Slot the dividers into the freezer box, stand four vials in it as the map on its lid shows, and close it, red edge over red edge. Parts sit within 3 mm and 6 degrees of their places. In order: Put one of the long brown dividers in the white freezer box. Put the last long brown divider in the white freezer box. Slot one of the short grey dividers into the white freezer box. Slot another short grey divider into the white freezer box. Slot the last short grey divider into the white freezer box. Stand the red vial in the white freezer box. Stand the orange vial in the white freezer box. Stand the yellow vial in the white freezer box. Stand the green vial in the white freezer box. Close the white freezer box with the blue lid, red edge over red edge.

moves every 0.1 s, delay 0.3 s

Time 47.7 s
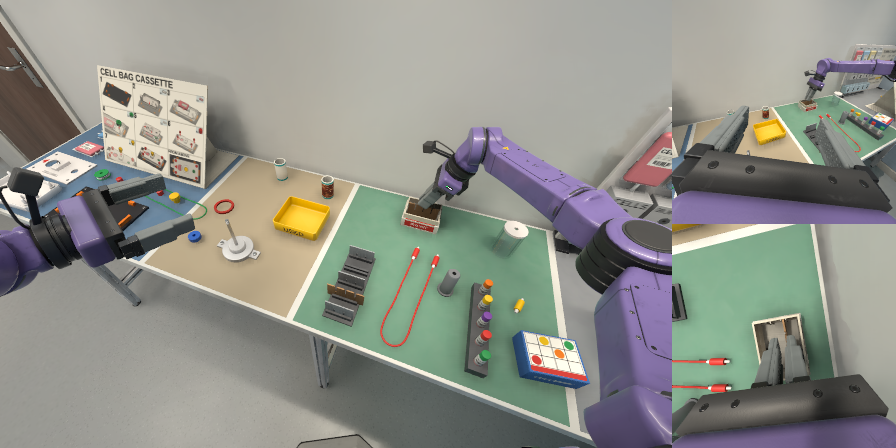C549 R558637394464592514536500593010e599577305 L438580335572516567566513426094e367582221

R445486436e522496482
R444492434e516500487
R443496433
R443500433
R443504433
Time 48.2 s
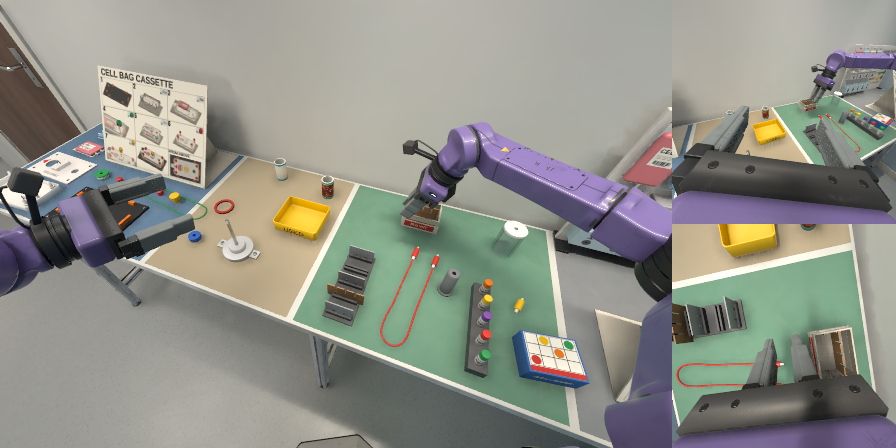C548 R541627374464592515536499593023e609573299 L438580335572516567566513426094e367582221

R443509434
R445513436
R450518442
R458521451
R471523465
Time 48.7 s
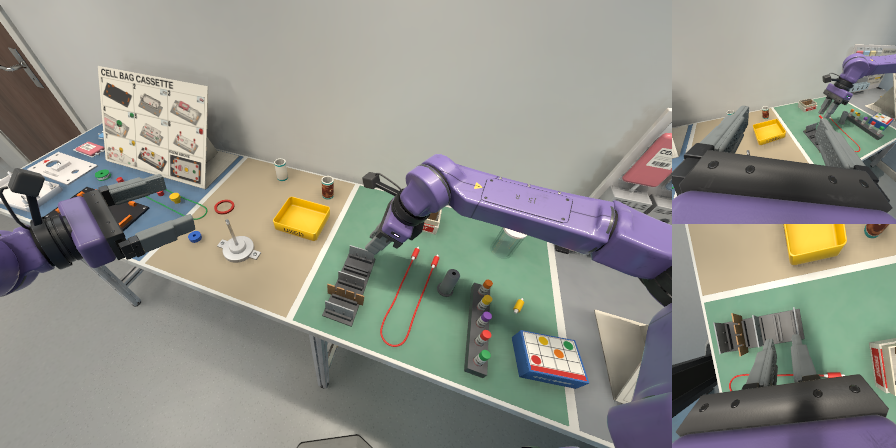C548 R516629346464592514536499593023e610574298 L438580335572516567566513426094e367582221

R482520478
R491514489500500501500
hold
hold
hold
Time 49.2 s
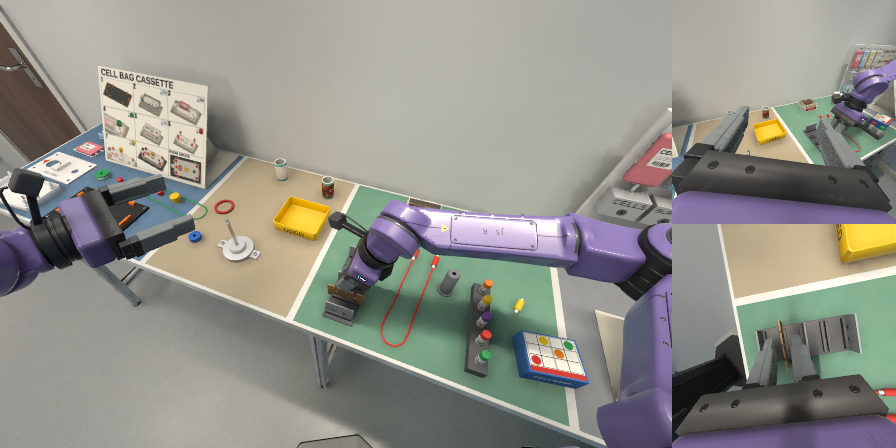C548 R505637332464592514536500593023e605577302 L438580335572516567566513426094e367582221

hold
R501510501e501507499
R501520501e498512500
R501525501
R501522501
R500514500
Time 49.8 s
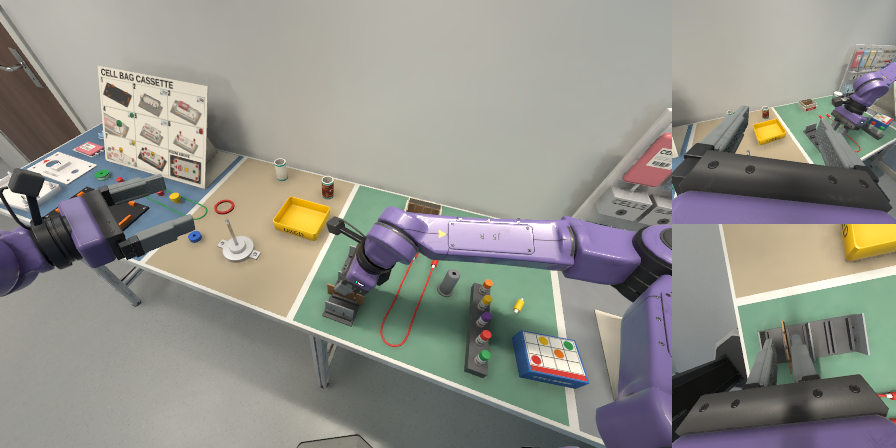C548 R504638331463592514536500593023e605578302 L438580335572516567566513426094e367582221

hold
hold
R500501500500500500476
hold
hold
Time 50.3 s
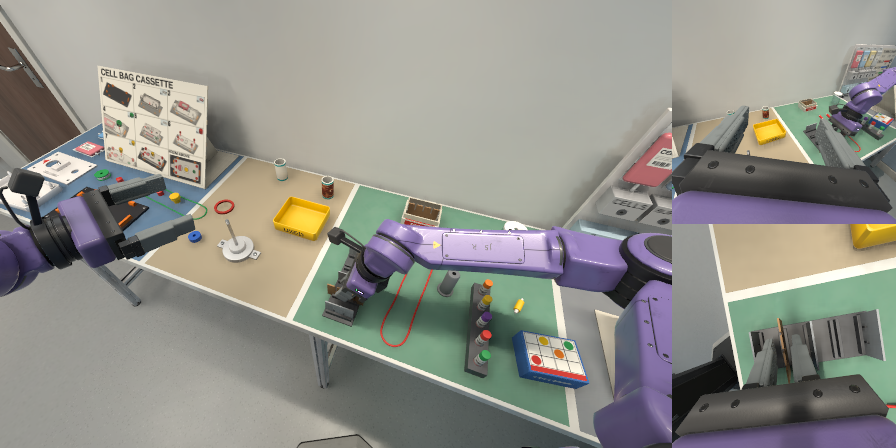C548 R504646332464592514536500593023e604581302 L438580335572516567566513426094e367582221

hold
hold
hold
R500489500
R501477501
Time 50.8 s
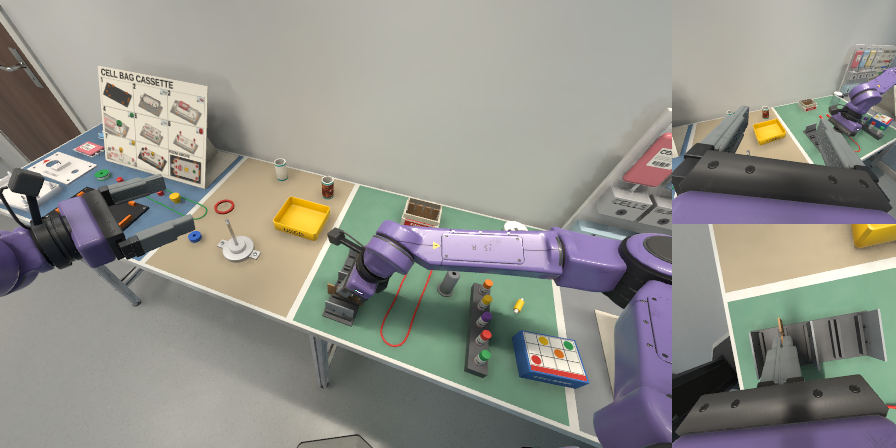C548 R504646332464592514536500593001e604581302 L438580335572516567566513426094e367582221

R506458507
R514446515499500499500
R527444530499500498500
R539451542498500497500
R548462553499500497500
R553473559499500497500e510491491
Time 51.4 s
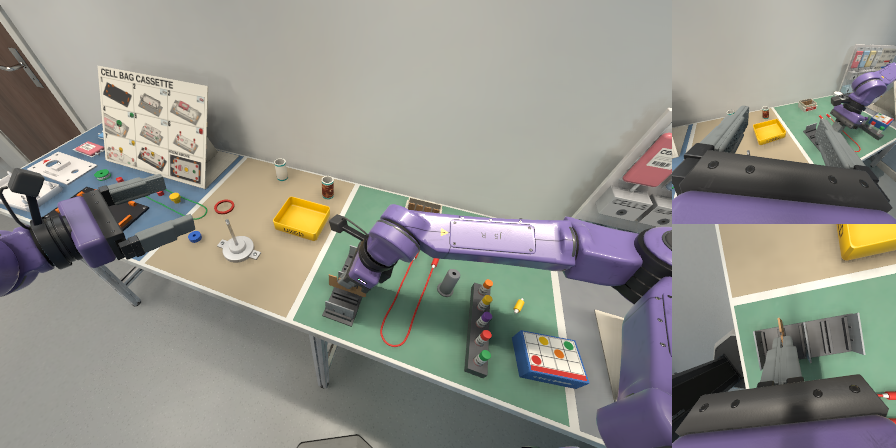C548 R507633335464592514536500593001e607575301 L438580335572516567566513426094e367582221

R556483563499500497500
R557491564499500497500
R558498564499500497500
R558504564499500497500
R558510563500500497500
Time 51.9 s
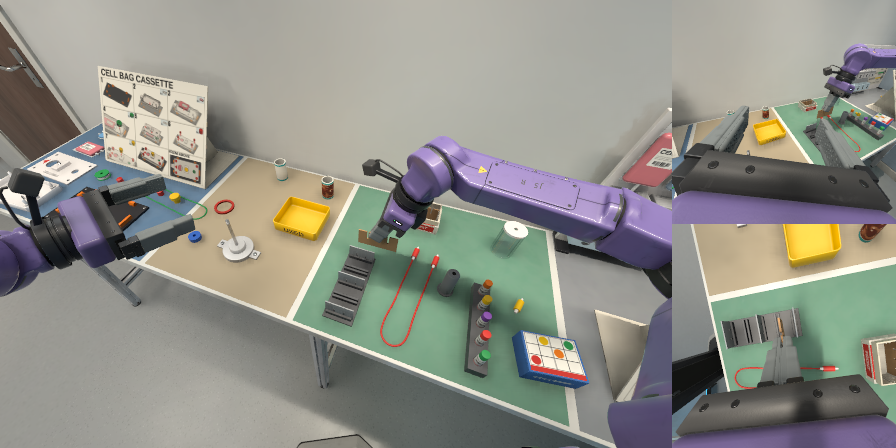C548 R526620356467594512536500593001e610570298 L438580335572516567566513426094e367582221

R556516562500500497500
R550523555500500497500
R542528546500501496500
R529529531
R517526518
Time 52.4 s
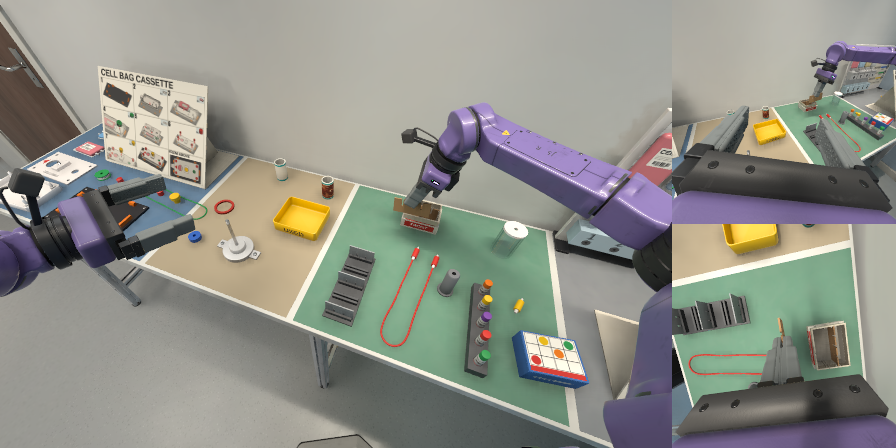C548 R549623381470595510535501594001e604570303 L438580335572516567566513426094e367582221

R508518508
R503510503
hold
hold
hold
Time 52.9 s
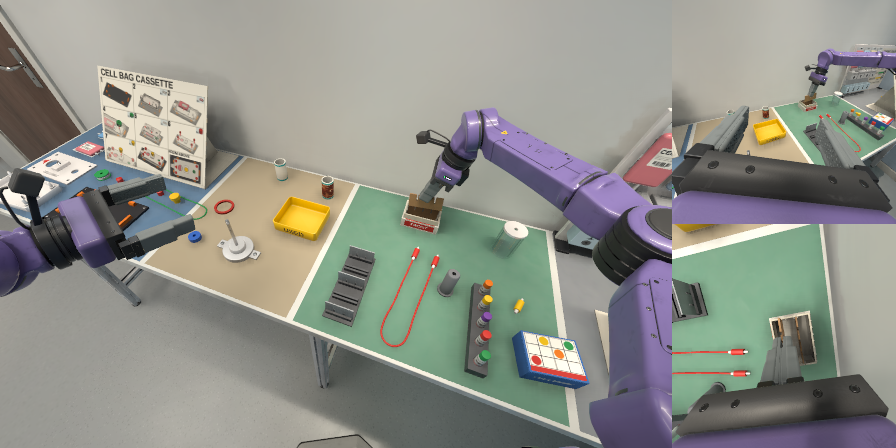C548 R558632392473596510536500593001e599573306 L438580335572516567566513426094e367582221

hold
R499501500
R498503500500499500500
R498505500
R498507500
R499507500
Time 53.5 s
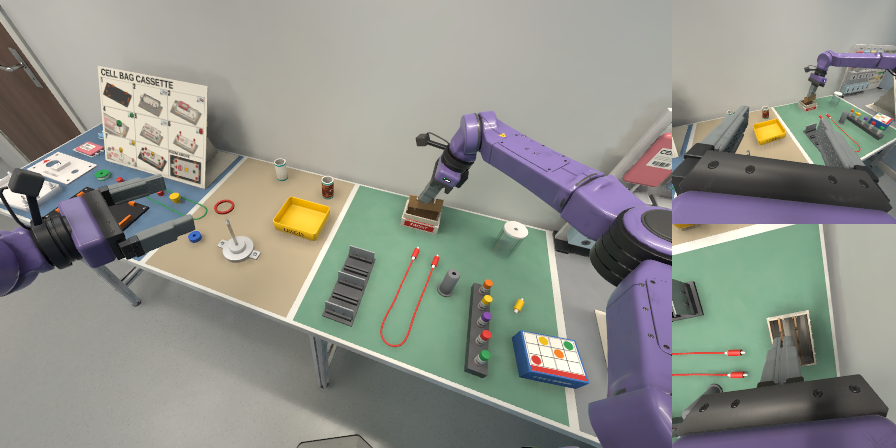C548 R558633392473596510536500593001e598574307 L438580335572516567566513426094e367582221

R499506500
R499505501501500502500
R500505500501500504500
R501506500502500506500
R501506500503500507500
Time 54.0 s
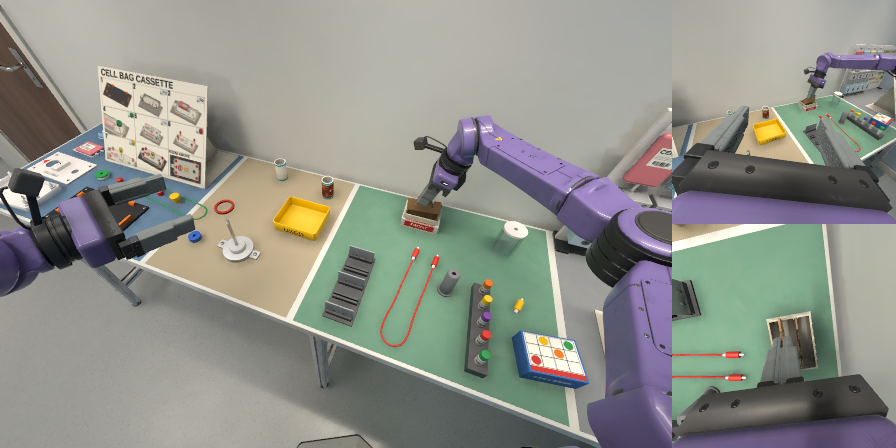C548 R557635392473596510535500594001e598575307 L438580335572516567566513426094e367582221

R502506500503500506500
R500500500500500500500
hold
hold
hold
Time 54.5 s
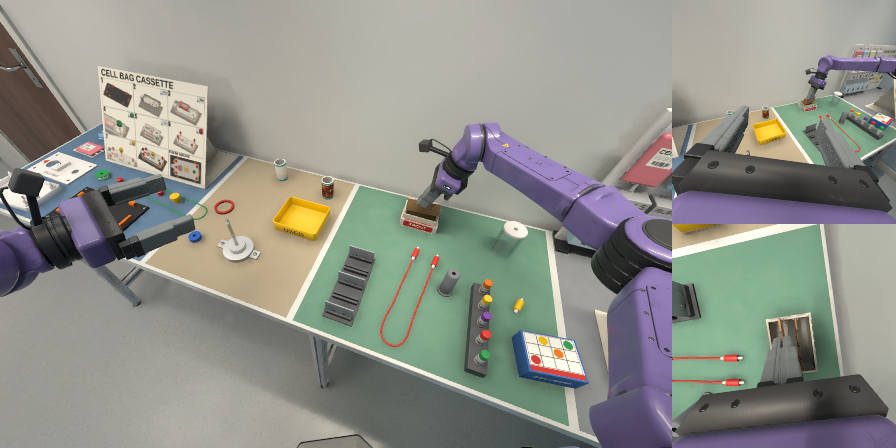C548 R558637392467593513535499594001e601577306 L438580336572516567566513426094e367582222

hold
hold
R500494500
R500488500
R500486500499500497500
R501489499498500495500
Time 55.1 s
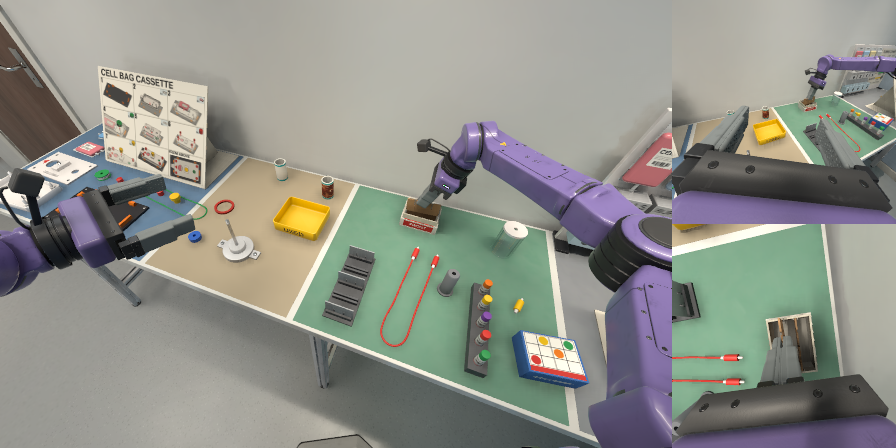C548 R557637392469594512535500594001e599576306 L438580335572516567566513426094e367582221

R501494499498500495500
hold
R500499500
hold
hold
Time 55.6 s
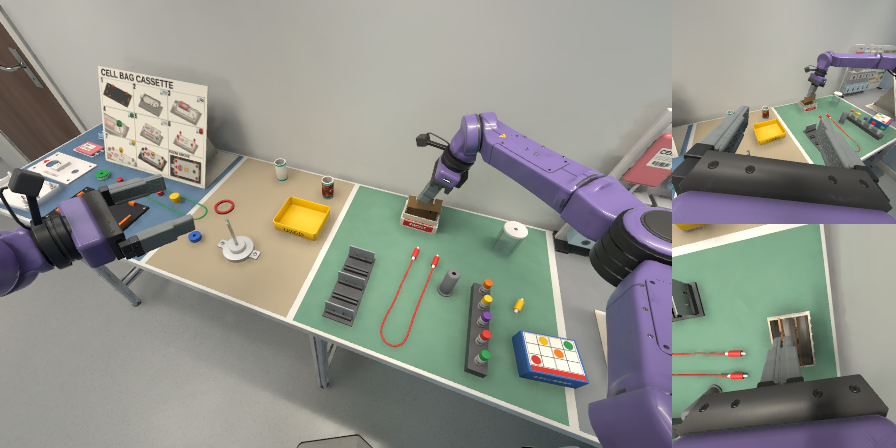C548 R558633392473596510535500594001e598574306 L438580335572516567566513426094e367582221

R499501500500501499500
R498502500500502499500
R497504500500503499500
R498506500500502500500
R499507500
R499507500500500501500
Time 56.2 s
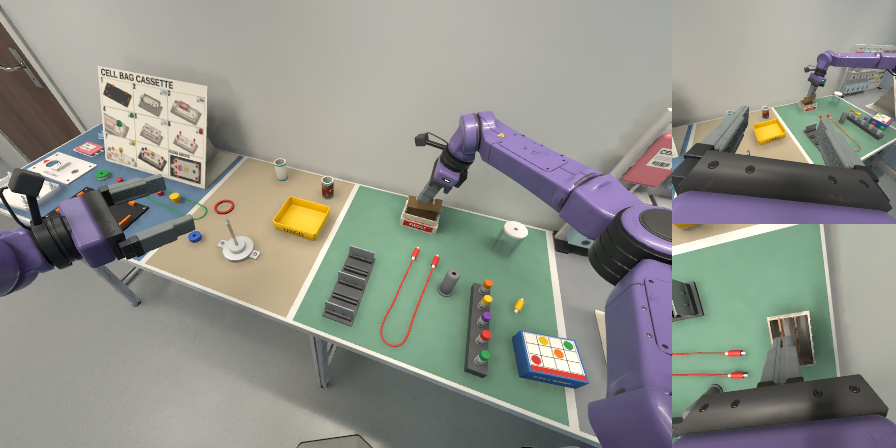C548 R557633392474596510537500593001e598574307 L438580335572516567566513426094e367582221

R499506501501500502500
R499505500502500504500
R500505500503500506500
R501505499503500507500
R502506500502500507500
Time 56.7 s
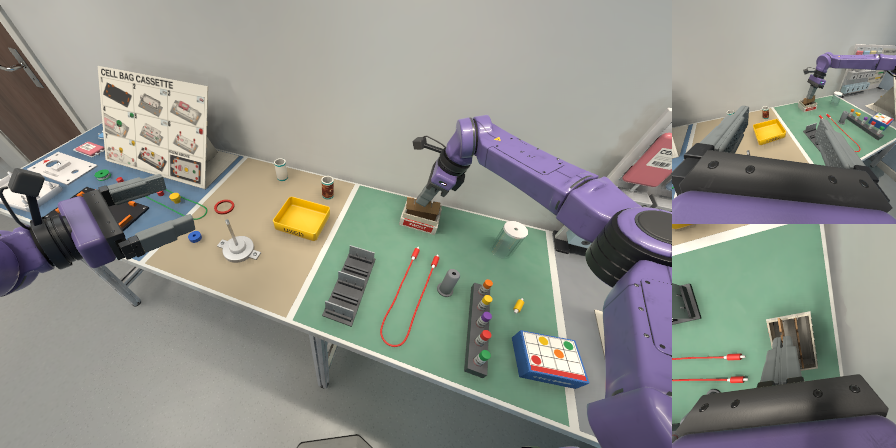C548 R557636392473596511538500593001e598575306 L438580335572516567566513426094e367582221

R502507499502500506500
R500500500500500499500
hold
hold
R500500501
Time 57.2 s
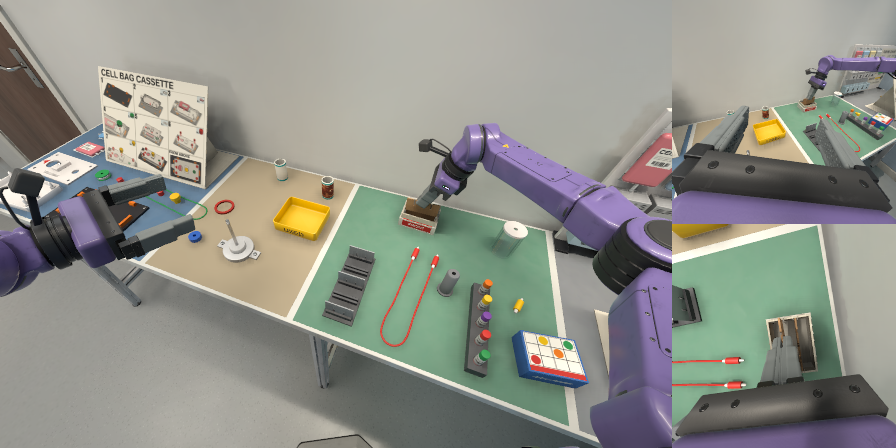C548 R557637392466593514538500593001e601577305 L438580336572516567566513426094e367582222

hold
hold
R500493500
R500488500499500499500
R500486500498500496500
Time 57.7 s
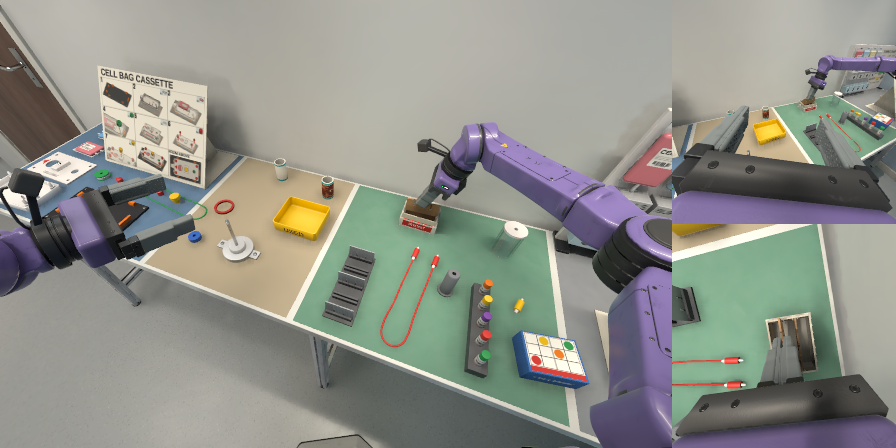C548 R557637392468594514538499593001e600576305 L438580335572516567566513426094e367582221

R499490499497500493500
R499494499497500494500
hold
hold
hold
